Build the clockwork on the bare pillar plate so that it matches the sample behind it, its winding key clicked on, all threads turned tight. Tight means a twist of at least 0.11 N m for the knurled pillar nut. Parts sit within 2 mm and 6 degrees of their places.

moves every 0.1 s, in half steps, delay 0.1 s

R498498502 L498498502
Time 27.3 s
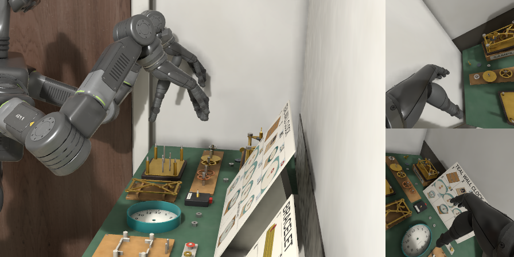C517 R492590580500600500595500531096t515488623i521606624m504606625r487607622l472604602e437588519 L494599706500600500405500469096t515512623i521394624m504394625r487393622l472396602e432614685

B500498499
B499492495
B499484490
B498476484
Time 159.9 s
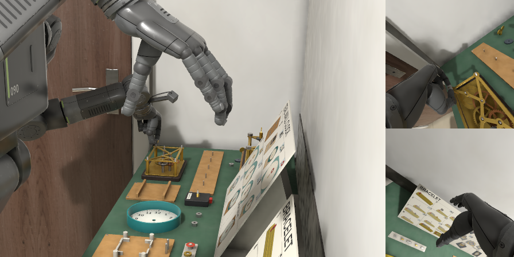C517 R496547428500600500599500487096t515488623i521606624m504606625r487607622l472604602e419547399 L473638677509600502484504401003t519467606i518441608m507455565r490457557l478459552e389609633

L502476500
L502486500t500498499i501503499m500500501r500501501l500501501
Lm500500502r500501502
Lm500501503l501501502
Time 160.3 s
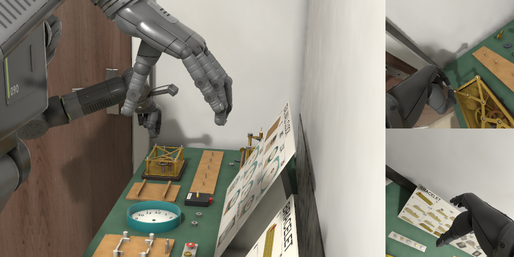C517 R496547428500600500599500487096t515488623i521606624m504606625r487607622l472604602e419547399 L473634677510600502484504401003t519467606i519441608m507456565r490458558l478459553e390608634

Lr500500502
hold
hold
L500500502497500492500
L498500504493502485500
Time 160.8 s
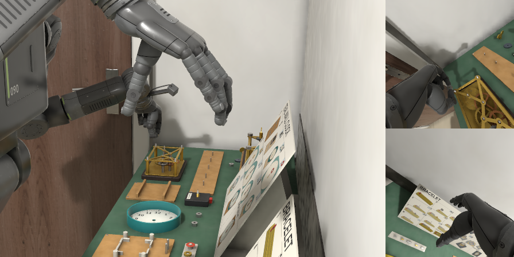C517 R496547428500600500599500487096t515488623i521606624m504606625r487607622l472604602e419547399 L473634677510599502484504401003t519467606i519441608m507456567r490458560l479460554e390609634

L496502504490502479500
L496500504488502477500
L498500502490500479500
L500500502493500485500
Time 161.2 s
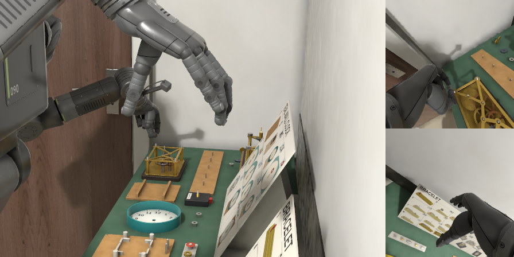C517 R496547428500600500599500487096t515488623i521606624m504606625r487607622l472604602e419547399 L473634678524597495483499401003t519467606i519441608m507456567r490458560l479460554e386610629

hold
L502500502498500498500
L502500500
hold
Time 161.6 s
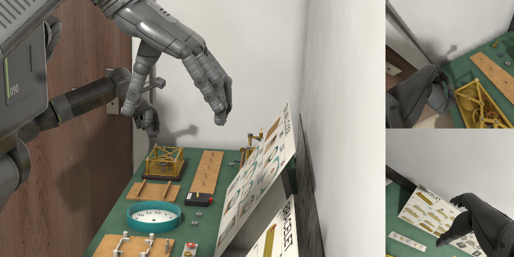C517 R496547428500600500599500487096t515488623i521606624m504606625r487607622l472604602e419547399 L473635678528596493483497401003t519467606i519441608m507456567r490458560l479460554e385610628

hold
L502508496500500502500
L502516494502500506500
L502524496
L500524498
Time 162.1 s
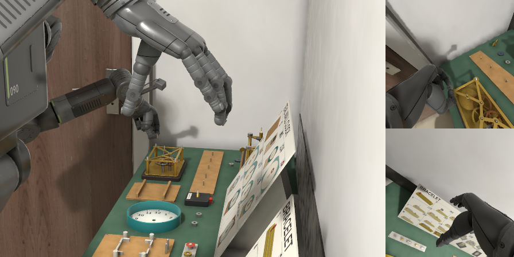C517 R496547428500600500599500487096t515488623i521606624m504606625r487607622l472604602e419547399 L473637677526596493483497401003t519467606i519441608m507456567r490458560l479460554e385611628

L500520500e494500500
L500512502e496498502
L500506504
L500506504
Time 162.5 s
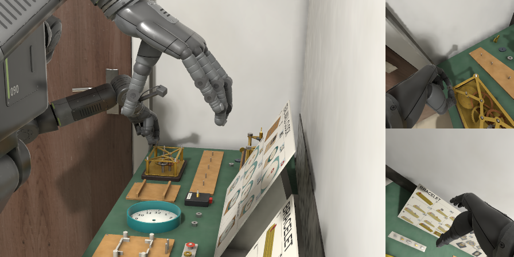C517 R496547428500600500599500487096t515488623i521606624m504606625r487607622l472604602e419547399 L473640677526596493483497401003t519467606i519441608m507456567r490458560l479460554e385611627

L502506502
L502506500
hold
L502504500
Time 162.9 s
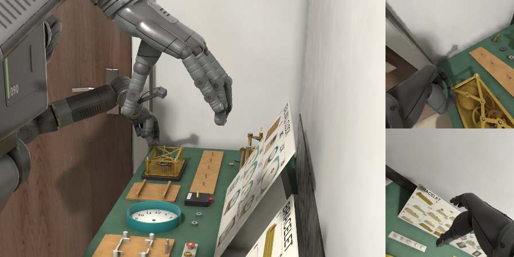C517 R496547428500600500599500487096t515488623i521606624m504606625r487607622l472604602e419547399 L473641677526596493483497401003t519467606i519441608m507456567r490458560l479460554e385611627

hold
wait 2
Lt500499500i500502500
L500498498500500502500t500501500i500501500
L502498498502500506500i500499500
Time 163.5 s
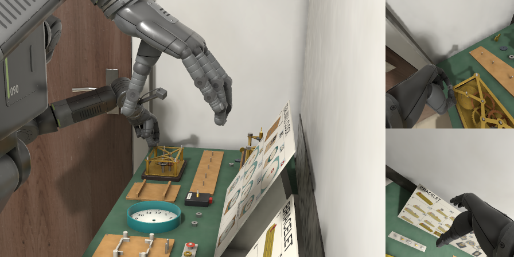C517 R496547428500600500599500487096t515488623i521606624m504606625r487607622l472604602e419547399 L473642677526596493483497401003t519467607i519441608m507456567r490458560l479460554e385611627

L502498500501500510500t500502500i500498499
L502498498503500514500t500503500i500498499
L502498498505500518500i500498500
L504498498506500523500t500501500
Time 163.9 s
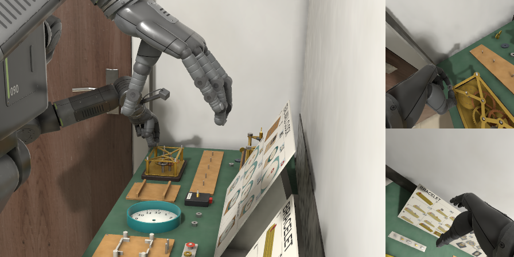C517 R496547428500600500599500487096t515488623i521606624m504606625r487607622l472604602e419547399 L473642677519598494484498401007t519470606i519439608m507456567r490458560l479460554e387610630

L504498500508500525500t500499500
L504498500506500523500i500499500m500500501r500500501l500500501
L502498498505500518500i499499500m500500503r500501503l500500502
L493498491503500512500t499500500m500500505r500502503l500500503
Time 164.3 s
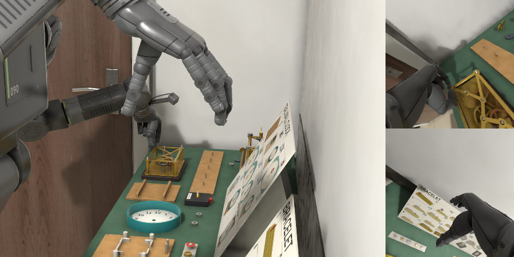C517 R496547428500600500599500487096t515488623i521606624m504606625r487607622l472604602e419547399 L473642677503600499484500401007t519469606i519438608m507457568r490458561l479460555e392609634

L483498487m500500505r500502503l500500502
L495500488r500500502l500500502
L517500491r500500502
L527500486
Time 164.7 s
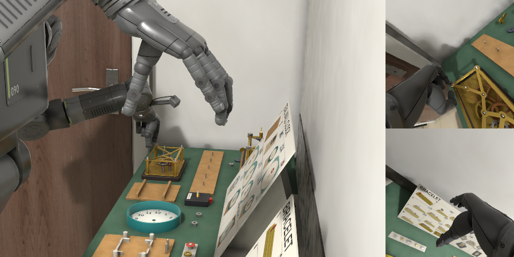C517 R496547428500600500599500488096t515488623i521606624m504606625r487607622l472604602e419547399 L471641676500600500484500401008t518469606i517436609m507457573r490460564l478460557e391609633

L527500482l500501501e518500505
L522500498i501505498
L515500517i501507497
L508498529i501506497
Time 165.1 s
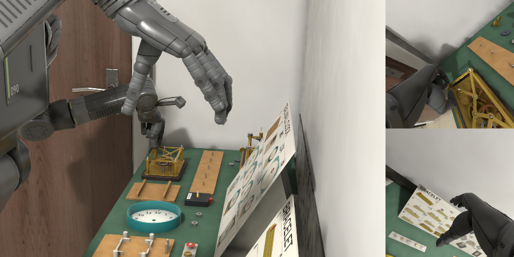C517 R496547428500600500599500487096t515488623i521606624m504606625r487607622l472604602e419547399 L475642675499600500484500401008t518470607i518436608m507457573r490460565l478461559e396609635

L500498526i500501500
L485498517i500499501m500500501r500500501l501500501
L473498510
L471500512500500500500
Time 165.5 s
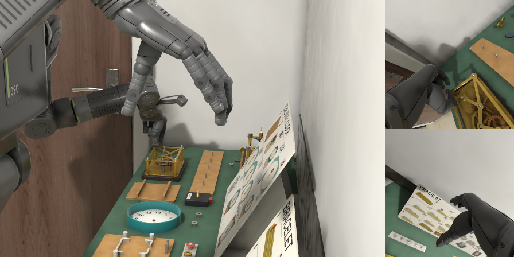C517 R496547428500600500599500487096t515488623i521606624m504606625r487607622l472604602e419547399 L475642679500600500484500401008t520470607i518438608m507457574r490460566l479461559e394608636

L475500518i500499500
L482500505t496497498
L487500487t496496497
L494502473
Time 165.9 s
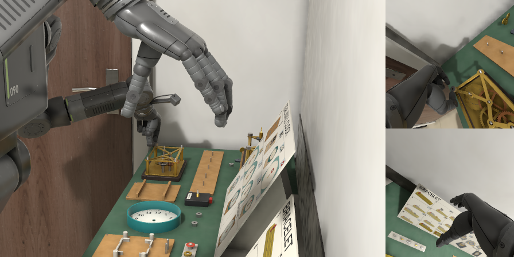C517 R496547427500600500599500487096t515488623i521606624m504606625r487607622l472604602e419547399 L470641680500600500484500401008t518470607i518437608m507457574r490460566l479461560e391608634

L502500472t500499500
L518498481t501500501
L529498490
L531500488
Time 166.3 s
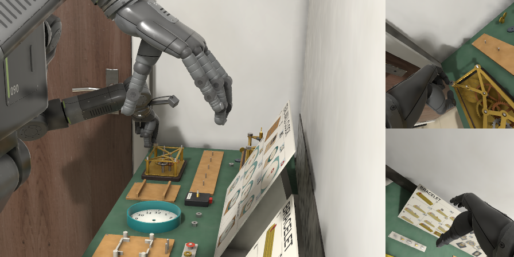C517 R496547428500600500599500488096t515488623i521606624m504606625r487607622l472604602e419547399 L471641676500600500484500401008t517469606i517435609m507457574r490460566l479461560e392609633

L525500484i500503499e518502505
L518500497i501505499e511498509
L515500517i501507498e511494513
L508500527i501507498e509494513
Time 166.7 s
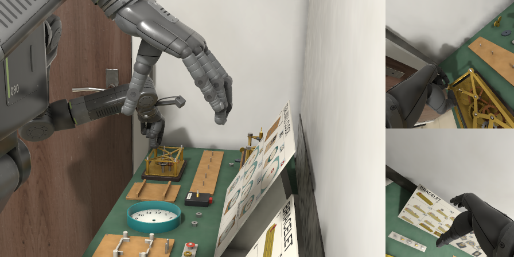C517 R496547428500600500599500487096t515488623i521606624m504606625r487607622l472604602e419547399 L475642675500600500484500401008t517469607i518435609m507457574r490460566l479461560e395609635

L500498526i500501499
L485498517i500499500
L473498510
L471500512
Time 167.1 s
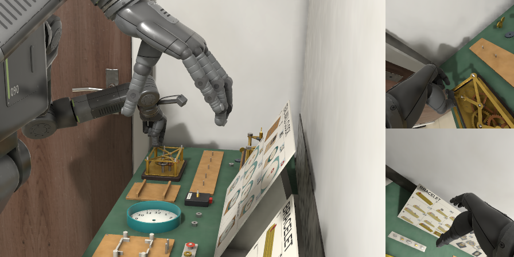C517 R496547428500600500599500487096t515488623i521606624m504606625r487607622l472604602e419547399 L475641679500600500483500401008t520470607i518438607m507457574r490460566l479461560e394608636

L475500518
L480502504t496498497
L485502487t497497497
L494502473
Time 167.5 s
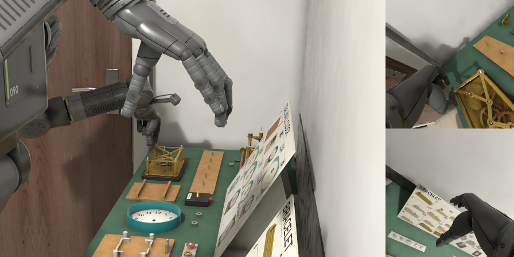C517 R496547427500600500599500488096t515488623i521606624m504606625r487607622l472604602e419547399 L470641679500600500484500401008t517470607i518437608m507457574r490460566l479461560e390608634

L504500474t501500500
L517498483
L529498490
L531500486
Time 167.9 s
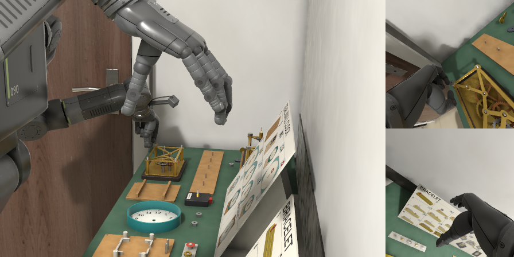C517 R496547428500600500599500488096t515488623i521606624m504606625r487607622l472604602e420547399 L471641676500600500484500401008t517469606i517435608m507457574r490460566l479461560e392610634

L527500482
L520500498i501505498e513496507
L515500517i501507498e511492515
L508500529i501507498
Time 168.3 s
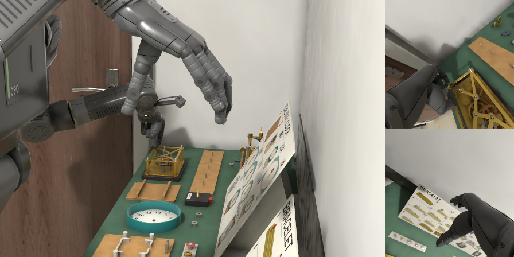C517 R496547428500600500599500488096t515488623i521606624m504606625r487607622l472604602e419547399 L475642675500600500484500401008t518469606i518435608m507457574r490460566l479461560e395609635

L500500526i500501500
L485498517i500499500
L473498510
L471500512
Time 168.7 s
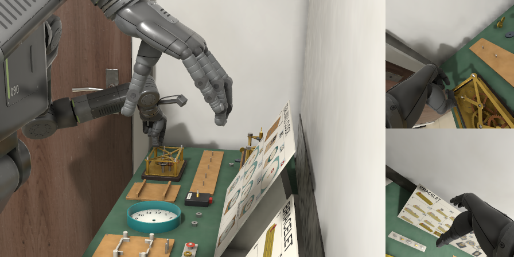C517 R496547428500600500599500487096t515488623i521606624m504606625r487607622l472604602e419547399 L475642679500600500483500401008t520470607i518438607m507457574r490460566l479461560e394609636

L477500516t496498499
L486502505t495497499
L495502488t495496498
L507502485
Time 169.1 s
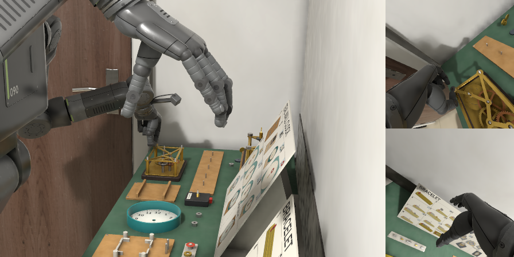C517 R496547427500600500599500487096t515488623i521606624m504606625r487607622l472604602e419547399 L471641679500600500484500401009t519471608i518437607m507457574r490460566l479461560e392608635

L515500487t500499499
L514498495t502500500
hold
hold
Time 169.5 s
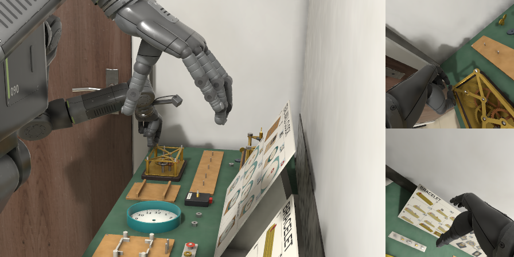C517 R496547428500600500599500488096t515488623i521606624m504606625r487607622l472604602e419547399 L472642677500600500484500401006t517468606i518437607m507457574r490460566l479461560e393609634

Lt500501500
hold
L494500496
L485500489
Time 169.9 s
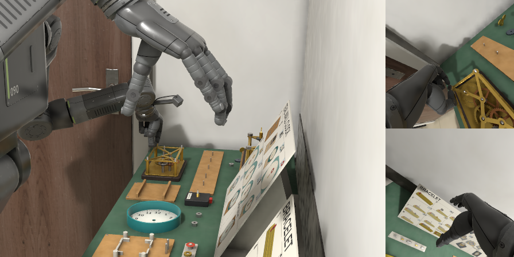C517 R496547428500600500599500487096t515488623i521606624m504606625r487607622l472604602e419547399 L472642677500600500484500401007t518469606i518437607m507457574r490460566l479461560e393609634

L489500485
L509500489
L525500488i500502500e520500506
L527502482e520500506
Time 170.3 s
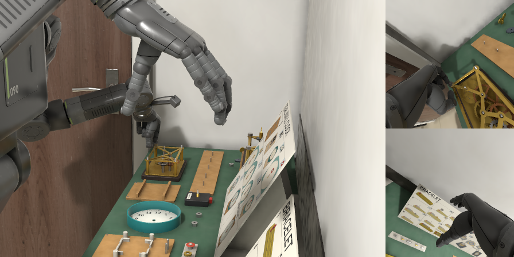C517 R495547428500600500599500488096t515488623i521606624m504606625r487607622l472604602e419547399 L472641675500600500484500401009t517469606i517433609m507457574r490460566l479461560e393610634

L523502488i501505499
L519502508i501507498
L512502523i501509497
L506498531i500503499
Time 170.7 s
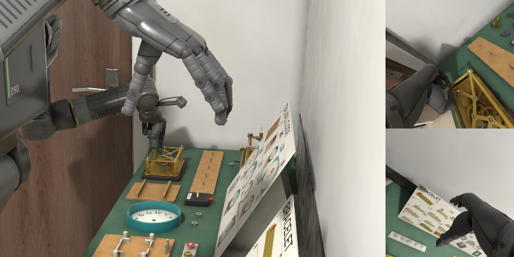C517 R496547428500600500599500487096t515488623i521606624m504606625r487607622l472604602e419547399 L476642676500600500484500401007t517470606i518438608m507457574r490460566l479461560e396609635

L492498521i500499500
L479498512
L471498508
L473500516t498499500
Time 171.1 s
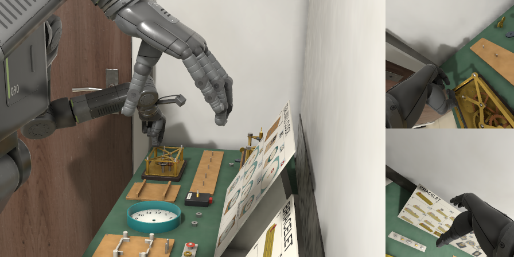C517 R496547428500600500599500487096t515488623i521606624m504606625r487607622l472604602e419547399 L474641679500600500483500401009t521471607i518437608m507457574r490460566l479461560e394609635

L477502512t496498499
L482502495t496497499
L487502481t496496498
L496502474t499498499
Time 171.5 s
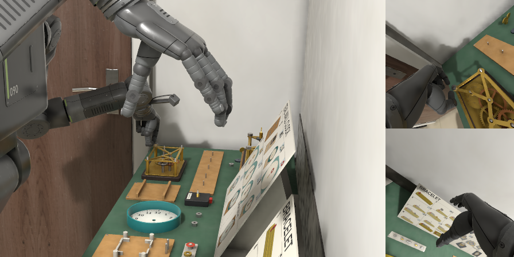C517 R496547428500600500599500488096t515488623i521606624m504606625r487607622l472604602e419547399 L470642678500600500484500401007t517469606i518437608m507457574r490460566l479461560e390609634

L510500479t501500500
L525500486
L531498488e525500510
L529500482
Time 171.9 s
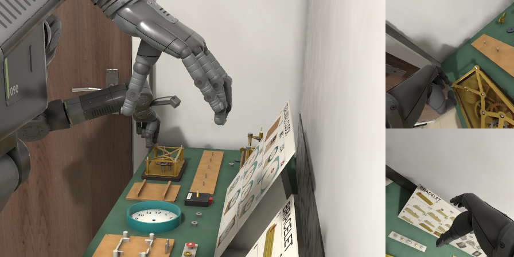C517 R495547428500600500599500488096t515488623i521606624m504606625r487607622l472604602e419547399 L472642675500600500484500401009t518469606i517433609m507457574r490460566l479461560e393610634

L523500490
L517500507i501507498
L510500523
L504498528i500502499
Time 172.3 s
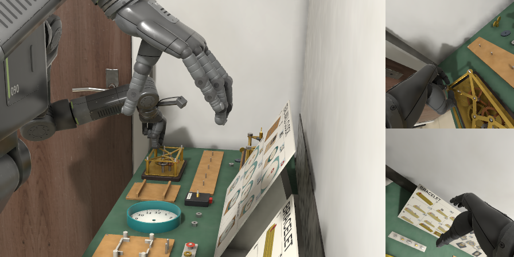C517 R496547428500600500599500487096t515488623i521606624m504606625r487607622l472604602e419547399 L476642676500600500484500401007t518469606i518437608m507457574r490460566l479461560e395610635

L492498521
L479498512i500499500
L473498510
L473500516
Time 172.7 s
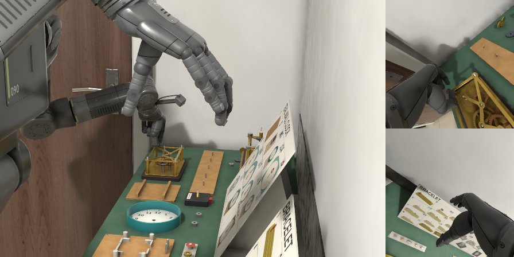C517 R496547428500600500599500487096t515488623i521606624m504606625r487607622l472604602e419547399 L474641679500600500483500401009t521471608i518437607m507457574r490460566l479461560e394609635

L477502512t496498499
L482502495t495497498
L487504481t495496497
L496502472t499498499
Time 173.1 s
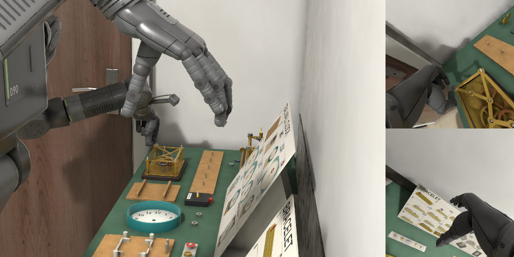C517 R496547428500600500599500487096t515488623i521606624m504606625r487607622l472604602e419547399 L470641679500600500484500401007t517470607i518437607m507457574r490460566l479461560e391608634

L510500477t501500500
L525498488
L531498490e525500510
L529500482
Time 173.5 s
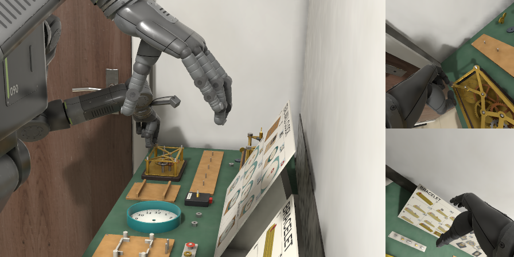C517 R495547428500600500599500488096t515488623i521606624m504606625r487607622l472604602e419547399 L472642676500600500484500401009t517469606i517434609m507457574r490460566l479461560e393610634

L523500488
L519502508i501506498
L512502523i501508498
L504498530i500503499
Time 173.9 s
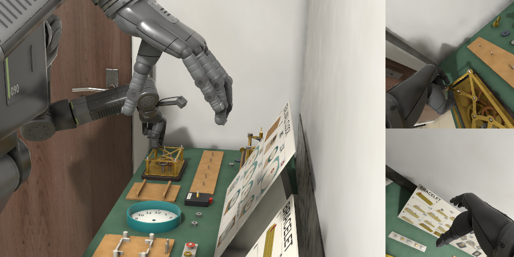C517 R496547428500600500599500487096t515488623i521606624m504606625r487607622l472604602e419547399 L476642676500600500484500401007t517469606i518437608m507457574r490460566l479461560e395610634

L492498521i500500501
L477498512
L471500508
L473500516i500499500
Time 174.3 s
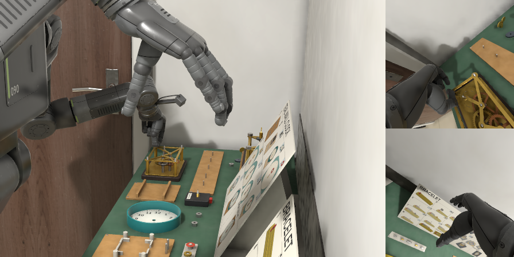C517 R496547428500600500599500487096t515488623i521606624m504606625r487607622l472604602e419547399 L474641679500600500483500401008t521471607i518438608m507457574r490460566l479461560e394609635

L479502512t496498499
L490502495t496497498
L501504486
L511502485
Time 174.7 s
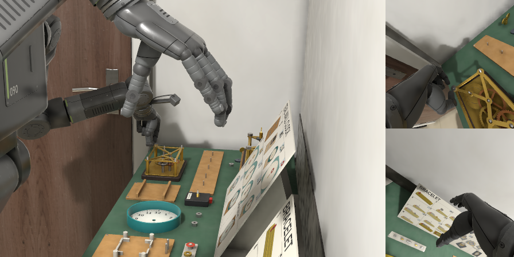C517 R496547428500600500599500487096t515488623i521606624m504606625r487607622l472604602e419547399 L471642679500600500484500401007t517469606i518437608m507457574r490460566l479461560e392609634

L513500493t501500500
L510498495
hold
hold
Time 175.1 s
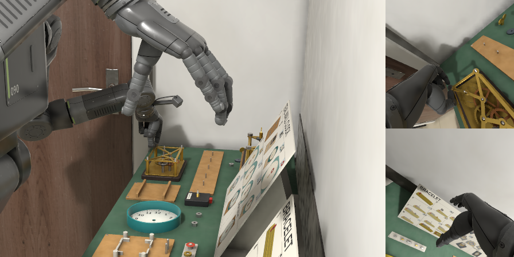C517 R496547428500600500599500488096t515488623i521606624m504606625r487607622l472604602e419547399 L473642677500600500484500401007t517469606i518437608m507457574r490460566l479461560e393609634

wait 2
L502500500t500495500i500505500
L504502500500502500500
L504502500500518500500i501505500e481488511
L502500500500536500500t500501500i500501499
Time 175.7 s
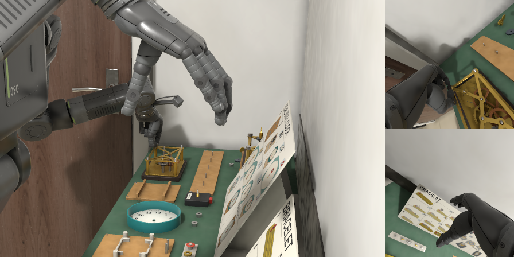C517 R496547428500600500599500487096t515488623i521606624m504606625r487607622l472604602e419547399 L473642677500600500483500402002t517465606i518440609m507457574r490460566l479461560e392609635

L500500500500552500500t501495497i502508496m500500499r500500498l500500499
L502502500500562500500t502487492i503515490m500500497r500500497l500500497
L502500500500572500500t502482489i504520487
L502500500500580500500m500500497r500500497
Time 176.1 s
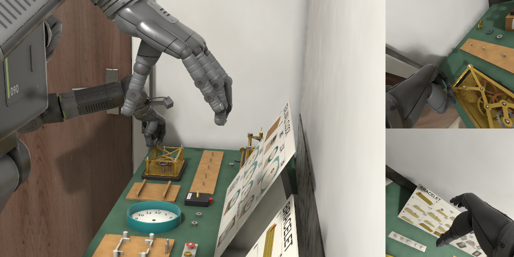C517 R496547428500600500599500487096t515488623i521606624m504606625r487607622l472604602e419547399 L473642677500600500449500414002t517465606i519441608m507457572r490460564l479461558e383601639

L502500500500586500500t503481489m500500497r500500497l501499498e454422551
L504500500500590500500m500500497l501499498
L504500498500590500500m500500497r500500497l501499498
L504500498498588500500i504520487m500500497r500500497l500500498
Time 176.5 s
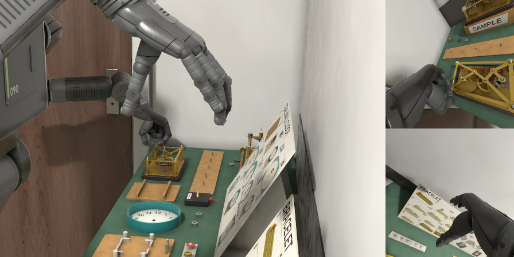C517 R495547428500600500599500487096t515488623i521606624m504606625r487607622l472604602e419547399 L473642678499600500410499457001t517465606i519441608m507456569r490460561l479460555e376585650

L504500498500586500500e519450540
L504500498500584498500t504481488m500500497r500499497l500500498e531496516
L504500498500578498500
L504500498498572498500
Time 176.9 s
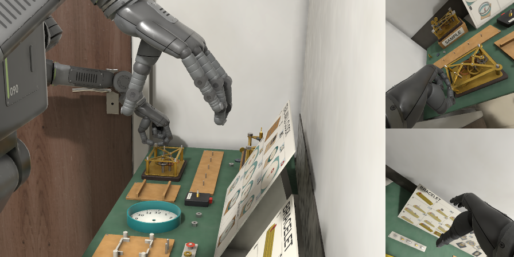C517 R496547428500600500599500487096t515488623i521606624m504606625r487607622l472604602e419547399 L473642678500600500401500513001t517465606i518441608m507456566r491460558l479460553e381580656

L504500496500564500500m500499498r499499499l500499499
L504500496500552500500
L504500496500532500500
Lm500499499r500499499l500499499
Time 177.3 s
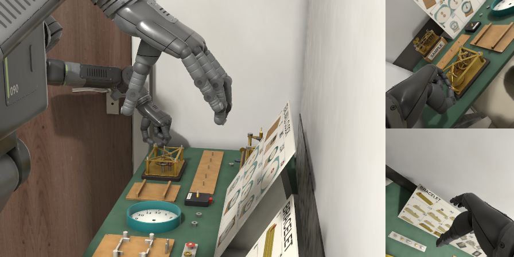C517 R496547428500600500599500488096t515488623i521606624m504606625r487607622l472604602e419547399 L474642678500600500413500549002t519466606i518441609m507456563r490459557l478459552e388579658

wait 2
L502500496t500489495i502511494
Lt500501500i500501500m500501500r500501501l500501501
L502498496i500499500
Lt500502500i500498500
